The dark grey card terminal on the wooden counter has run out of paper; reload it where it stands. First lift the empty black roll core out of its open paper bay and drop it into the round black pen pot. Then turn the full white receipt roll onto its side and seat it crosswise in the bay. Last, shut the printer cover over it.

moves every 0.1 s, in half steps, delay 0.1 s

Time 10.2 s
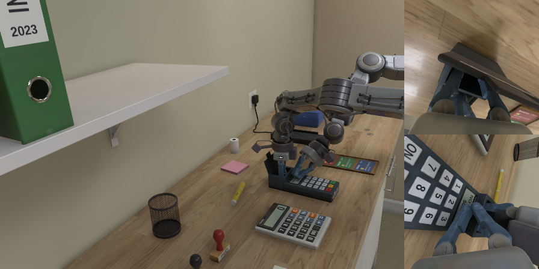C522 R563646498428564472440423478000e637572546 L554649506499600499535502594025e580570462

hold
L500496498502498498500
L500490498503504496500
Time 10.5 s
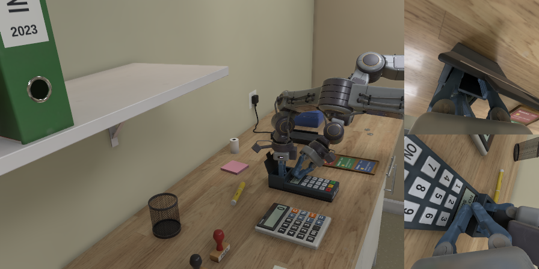C522 R563646498428564472440423478000e637572546 L554649506499600499535502594026e580570462

L498490500503536496500
L498494502503572496500
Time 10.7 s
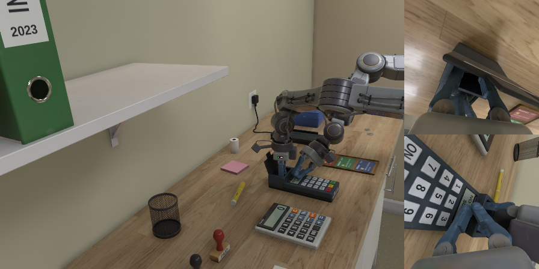C522 R563646498428564472440423478000e637572546 L554648505500600499540500592026e580570461

L497502504500602498500
L498508502500608500500
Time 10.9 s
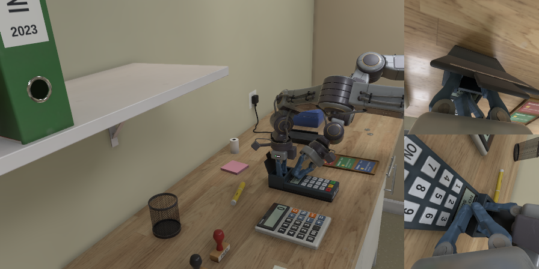C522 R563646498428564473440423478000e637572546 L554648506501600500563500577026e580568462

L498514502500580500500
L498518500500544500500
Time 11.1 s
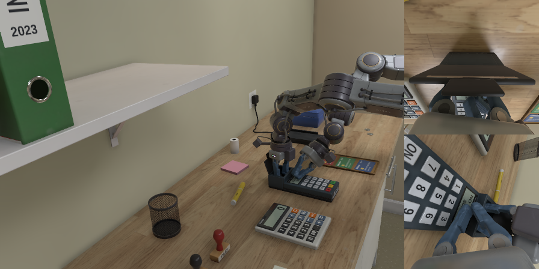C522 R563646498428564473440423478000e637572546 L553650506500600499584500554026e581568463

L500520500
L502520500
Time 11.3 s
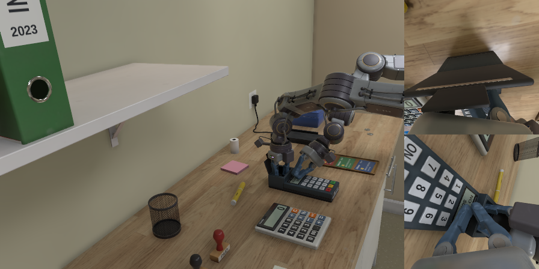C522 R563646498428564473440423478000e637572546 L553651506500600499586500550026e581568463

L502516500
L502514500
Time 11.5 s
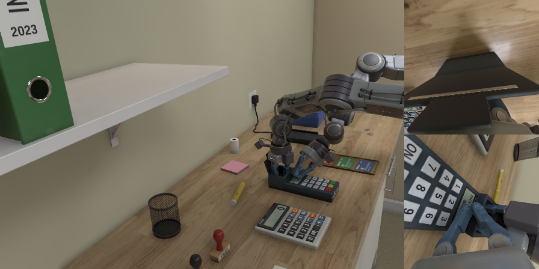C522 R563646498428564473440423478000e637572546 L553652506500600499586500550026e581569463

L502512500
hold
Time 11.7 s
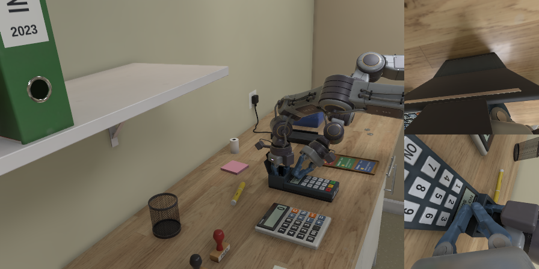C522 R563646498428564473440423478000e637572546 L553653506499600500586501550026e581569463

hold
L502506500500508498485
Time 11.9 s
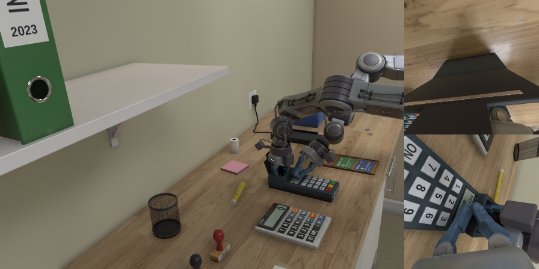C522 R563646498428564473440423478000e637572546 L553653506500600500586500550026e581570463

L502506500500514498500
L502506500500514498500
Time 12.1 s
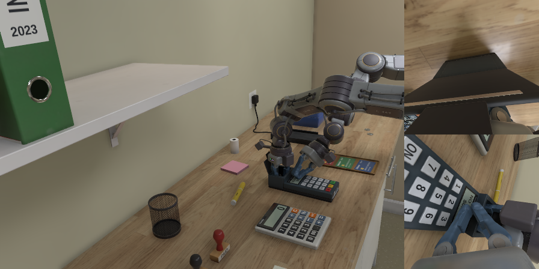C522 R562646498428564473440423478000e637572546 L553653506500600500588500548023e581569463

L502506498498510500500
hold
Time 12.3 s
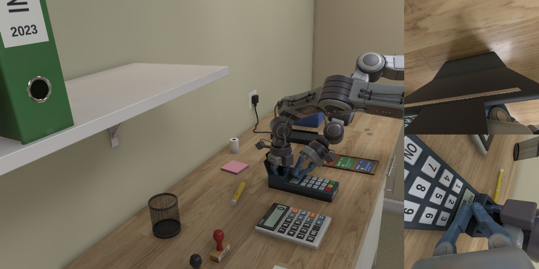C522 R562646498428564473440423478000e637572546 L553653506500600501589500545021e581569463

hold
hold
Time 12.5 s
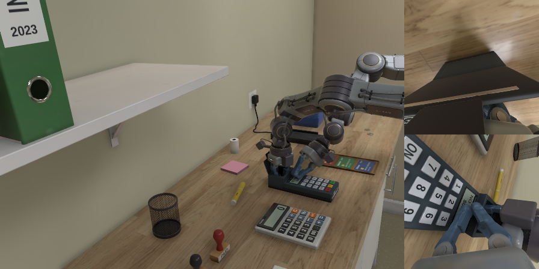C522 R562646498428564473440423478000e637572546 L553653506499600501590500544020e581569463

hold
hold
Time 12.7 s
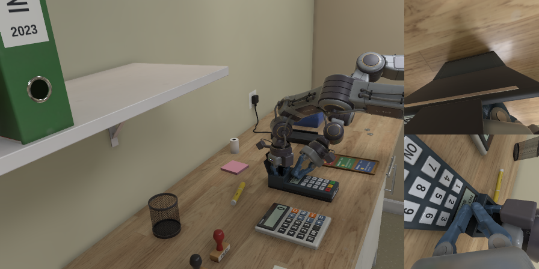C522 R562646498428564473440423478000e637572546 L553653506499600501590500543019e581569462

L502496498499504494500
L502488498501510490500
L502476498504514486500
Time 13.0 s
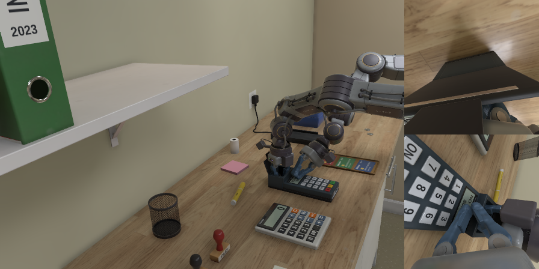C522 R562646498428564473440423478000e637572546 L553653506501600501591499541019e581569462

L502466498504516484500
L502452498502524484500
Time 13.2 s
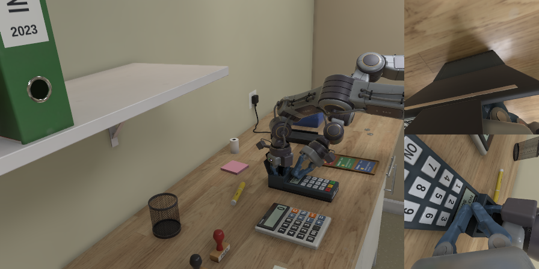C522 R562646498428563473441423478000e637572546 L553652506502600503593497537019e580569461

L501440496498526486500
L505428495495522491500
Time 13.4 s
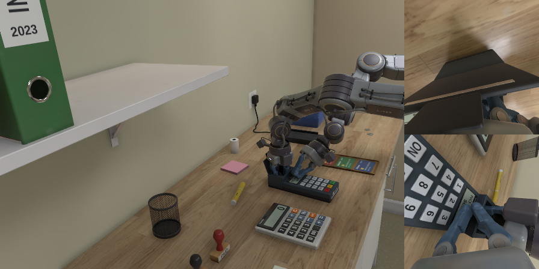C522 R563646498428563473441423478000e637572546 L553649506506600503595493531016e580566461

R502514500 L505424497496516497500
R502502500 L509440493
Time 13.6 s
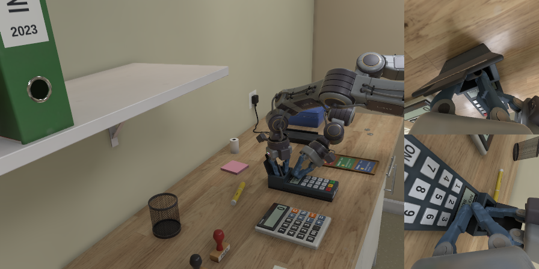C522 R562646498428563473440423478000e637572546 L553642506507600502596493526014e581562461

R504486501 L511444496
R510462503 L517440494498502500496
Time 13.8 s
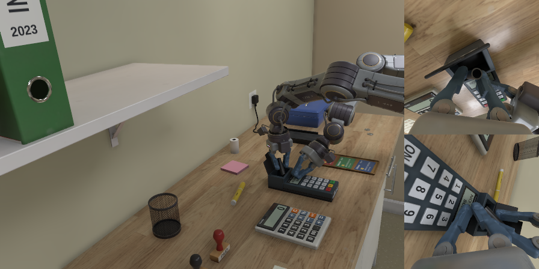C522 R562646498428564473440423478000e636572546 L553638505507600502597493524014e582558460

R519434509 L520430491498504502500
R536412516 L524422485497508506500
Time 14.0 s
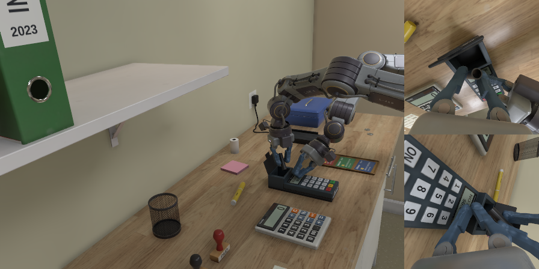C522 R563643498428564473440423478000e638568547 L555633505507600501597493524014e582554459

R555400523 L532418478499514508500
R561402521 L532424478499516510500
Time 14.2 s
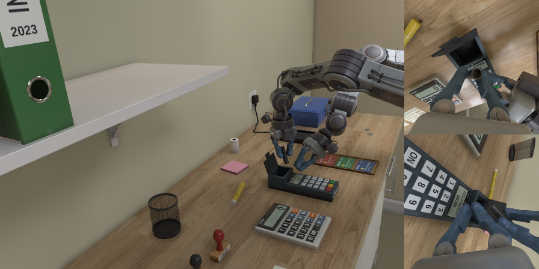C522 R568633500428564473440423478000e640561551 L558624503504600501598496520014e583549455

R554416520 L529436480497514508500
R535446511 L518460487
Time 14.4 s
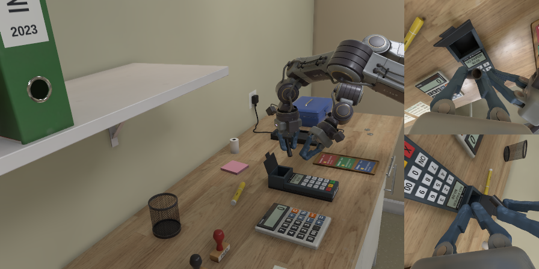C522 R573625502428564473440423478000e644554554 L560618501501600500599499516014e584544452

R517472507 L509480493498504502500
hold
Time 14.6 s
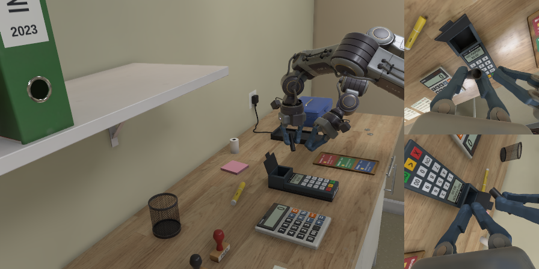C522 R575622503428564473440423478000e646551556 L561616500500600500599500514014e585542451

hold
hold
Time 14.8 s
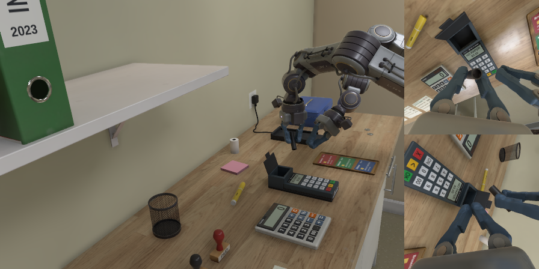C522 R575622503428564473440423478000e647551556 L561616500500600499599500514014e585542451

hold
B503502501
B512507505
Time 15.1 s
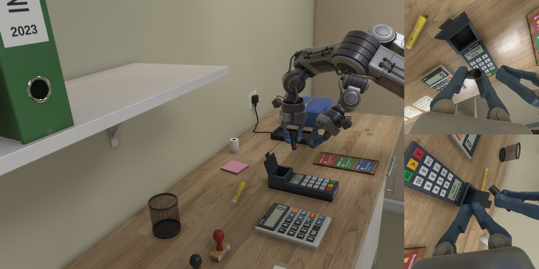C522 R575622503428564473440423478000e646551556 L561616500500600499599500514014e585542451

B525515511
R494498499 B537522516
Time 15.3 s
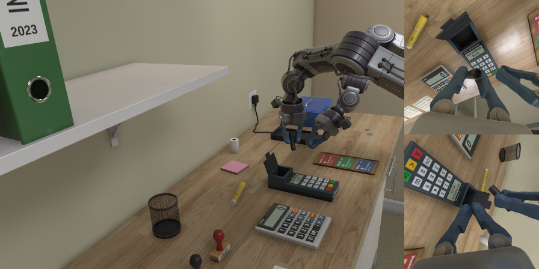C522 R572622502429564472440424477000e639551556 L558616499500600499599500515014e579542450

B546527519
B549529521
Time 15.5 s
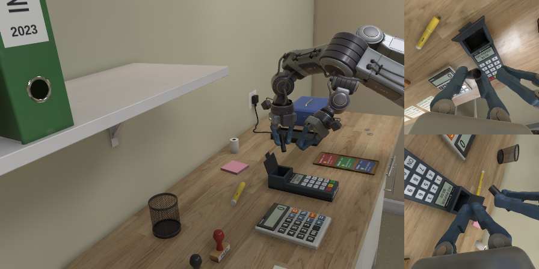C522 R557622499430564470441423475000e625551555 L543616496500600499598500519014e569542448

B547529521
B542525519
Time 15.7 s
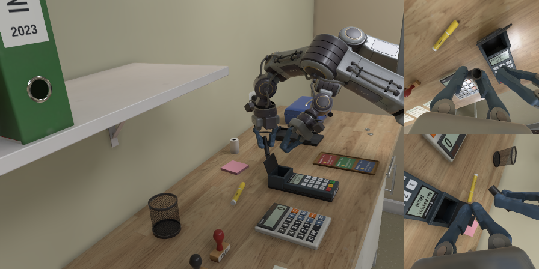C522 R546622496430564468441423473000e610551554 L533616493500600499598500521014e557542445

B534520514
B522513509
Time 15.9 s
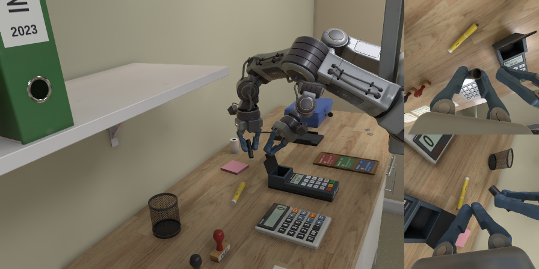C522 R535622493431564466442423472000e599551553 L521616489500600499597500524014e548542442

hold
hold
